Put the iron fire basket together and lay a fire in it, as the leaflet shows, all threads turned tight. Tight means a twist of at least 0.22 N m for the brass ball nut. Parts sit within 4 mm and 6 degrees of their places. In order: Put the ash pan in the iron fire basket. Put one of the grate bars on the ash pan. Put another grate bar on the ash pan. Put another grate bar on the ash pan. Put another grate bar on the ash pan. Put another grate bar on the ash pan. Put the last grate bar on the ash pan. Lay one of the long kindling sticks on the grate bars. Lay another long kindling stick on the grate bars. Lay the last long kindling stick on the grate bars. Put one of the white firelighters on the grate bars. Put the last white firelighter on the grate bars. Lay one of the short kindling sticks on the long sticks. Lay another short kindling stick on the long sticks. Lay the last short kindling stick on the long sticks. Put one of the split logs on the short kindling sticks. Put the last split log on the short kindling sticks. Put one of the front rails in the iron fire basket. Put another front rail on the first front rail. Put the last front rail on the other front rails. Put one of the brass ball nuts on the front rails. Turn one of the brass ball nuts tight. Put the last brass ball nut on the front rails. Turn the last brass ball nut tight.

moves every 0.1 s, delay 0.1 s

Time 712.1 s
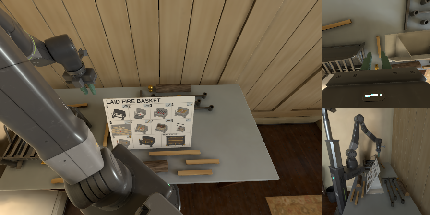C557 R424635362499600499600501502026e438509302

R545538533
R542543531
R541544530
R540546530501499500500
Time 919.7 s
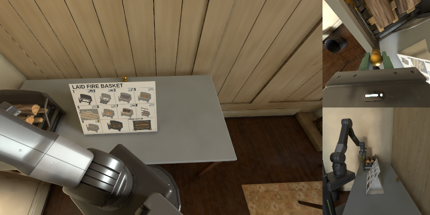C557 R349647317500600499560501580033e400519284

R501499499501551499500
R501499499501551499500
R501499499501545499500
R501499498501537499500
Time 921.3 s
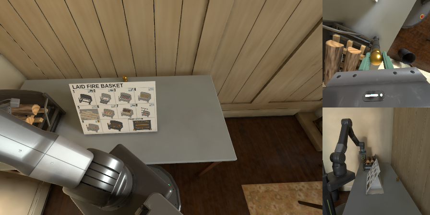C557 R349647317500600500549500413033e400519284

R501499500500501500512
hold
hold
hold
hold
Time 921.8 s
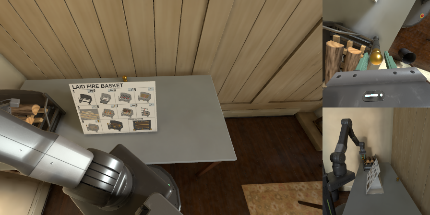C557 R349647317500600500549500413045e400519284

hold
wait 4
R502500499
hold
hold
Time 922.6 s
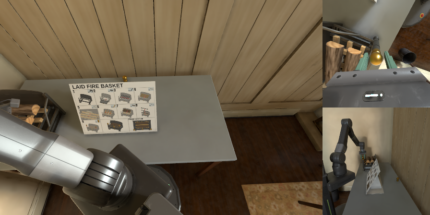C557 R349647317501600500548500412045e400519284

hold
R502489500
R502477500
R502466500
R501462500
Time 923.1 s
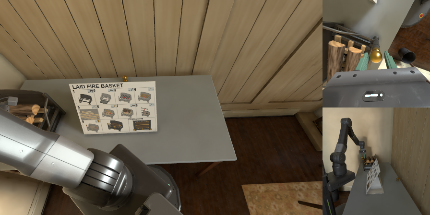C557 R350641317500600500548500412045e406515282

R501467500
R501477500
R501488500
hold
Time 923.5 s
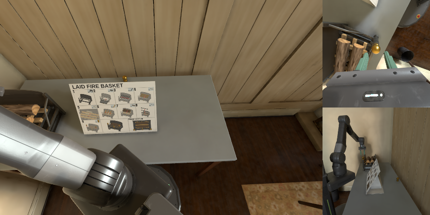C557 R350628317500600500548500412045e412512280

hold
hold
B501504500
B503517500
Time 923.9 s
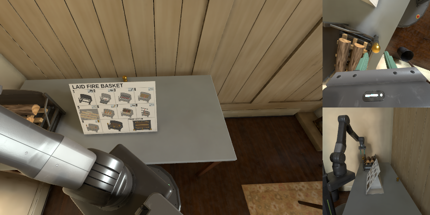C557 R349628317500600500548500412045e411512280

B506532500
B508541500
R498500497 B507540501
B505529501
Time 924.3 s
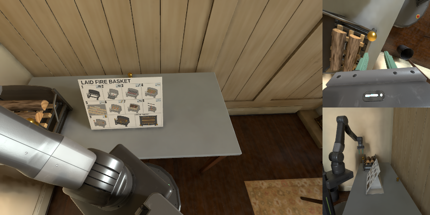C556 R350628317501600500548500412045e412512280

hold
hold
hold
hold
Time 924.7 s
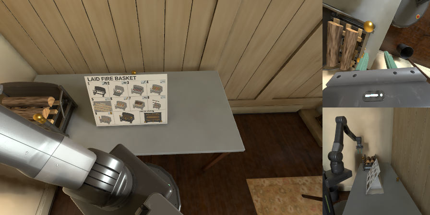C557 R350628317500600500548500412045e411512280

hold
hold
hold
R502499502500500500505
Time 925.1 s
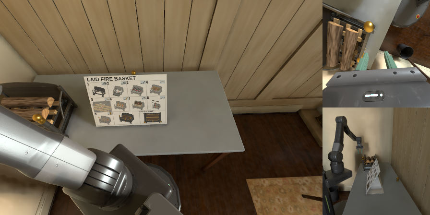C557 R350628317501600500548500412045e412512280

R507500512500499500500
R513501525500497500500
R520502540500496500500
R525503552500495500500
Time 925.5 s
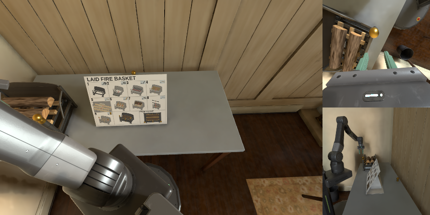C557 R354629327501600500551499414050e412512285

R529503558500494500500
R530503559500494500500
R529503560501494500500
R529504560501494500500
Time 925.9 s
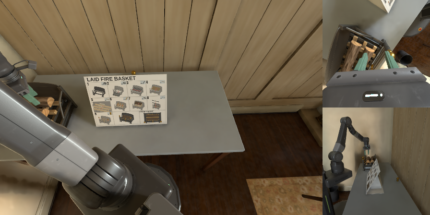C557 R366630353500600500559499419050e413515297

R529504559500494500500
R529503559500494500500
R530504559501494500500
R531505558501494500500
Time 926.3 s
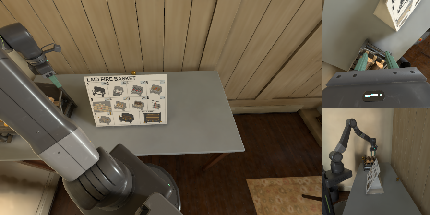C557 R379632378500600499566499425050e415521312

R532509556501494500500
R534512554501494500500
R537516550501494500500
R540520547500494500500
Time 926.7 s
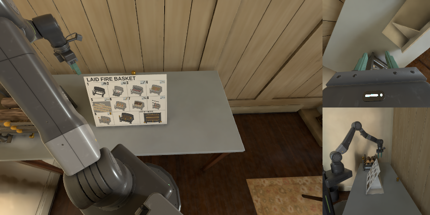C557 R393638402500600500573500431050e419530328

R542524544500494500500
R543527541501494500500
R544530537501494500500
R544532534501494500500
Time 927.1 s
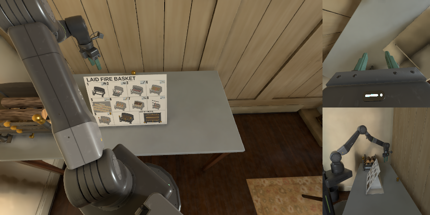C557 R412649420500600499579500438050e425541343

R544533533501494500500
R545533533501494500500
R545533534501495500500
R545532534500495500500
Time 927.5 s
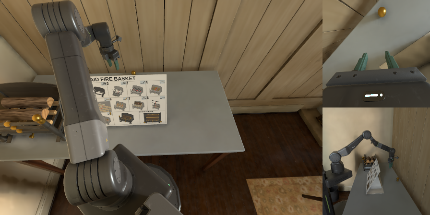C557 R431664435500600500584500445050e433556356

R544531533500494500500
R541529530501494500500
R531523522501496499500
R521515515501498499500
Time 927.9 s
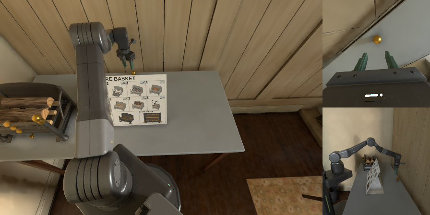C557 R448677448500600500588500452050e442575366

R510506507501499500500
hold
hold
hold
